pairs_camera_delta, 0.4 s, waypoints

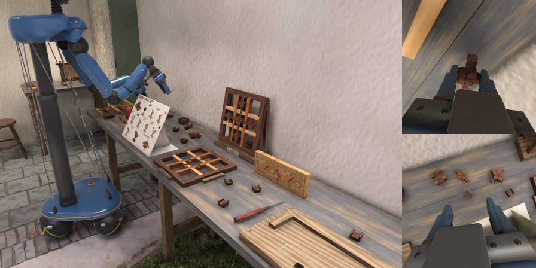R -224 -278 1956, 49 79 36, 40 16 -90, 66. L -474 -285 2514, 33 81 49, 39 -59 71, 42. Base. Camera 714, -1 -93 -36

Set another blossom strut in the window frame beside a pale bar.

R: position x=-20 y=-21 z=+149 rotation rx=+4.0 ry=+9.3 rz=+7.4 | L: position x=+0 y=+0 z=+0 rotation rx=-0.1 ry=+0.0 rz=+0.0 grip=-10 | base forward=+0 left=+0 turn_left=+0.0
